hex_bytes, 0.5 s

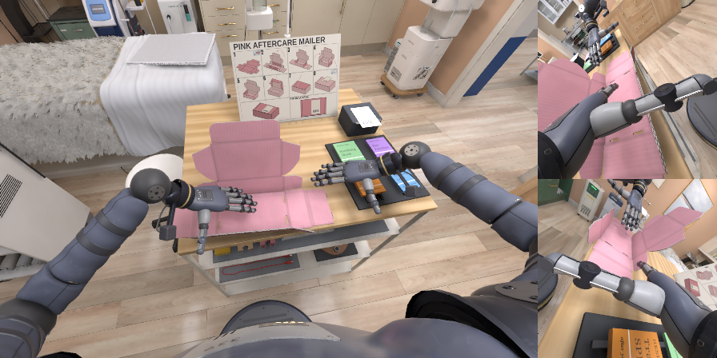R 238 591 379, -20 98 2, -98 -20 9, 96, tips 123 3 33, 27 145 94, 4 153 102, -18 145 98, -41 125 83. L -139 561 264, -1 100 0, -95 -1 -31, 96, tips 122 -1 31, 27 -144 97, 5 -153 101, -18 -145 98, -39 -123 85. Base. Head -8 54. Camera 1481, 0 81 59, 100 0 0

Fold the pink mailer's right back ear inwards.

59D8A083B8028097B70008008008008008008008008008008008008008008008007B88058B367C7FF861000800800800800800800800800800800800800800800800800800800800800
